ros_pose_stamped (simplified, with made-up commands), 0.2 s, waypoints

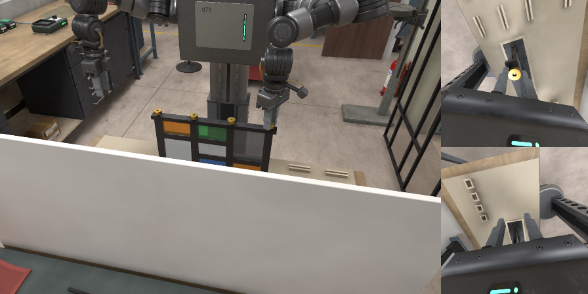R 410 -380 1184, 0 0 -100, -100 0 0, 41. L 474 199 1150, 0 0 -100, 84 -55 0, 25. Base. Camera 1343 161 1722, -78 -11 -62, -15 99 1
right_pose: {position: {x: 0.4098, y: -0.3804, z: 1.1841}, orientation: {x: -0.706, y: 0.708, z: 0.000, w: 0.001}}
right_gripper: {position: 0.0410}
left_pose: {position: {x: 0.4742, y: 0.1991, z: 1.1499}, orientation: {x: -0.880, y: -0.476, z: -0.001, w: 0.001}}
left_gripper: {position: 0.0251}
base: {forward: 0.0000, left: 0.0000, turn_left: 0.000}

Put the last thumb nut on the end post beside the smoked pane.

right_pose: {position: {x: 0.4099, y: -0.3802, z: 1.1842}, orientation: {x: -0.706, y: 0.708, z: 0.000, w: 0.001}}
left_pose: {position: {x: 0.4745, y: 0.1989, z: 1.1487}, orientation: {x: -0.879, y: -0.476, z: -0.001, w: 0.001}}
left_gripper: {position: 0.0380}
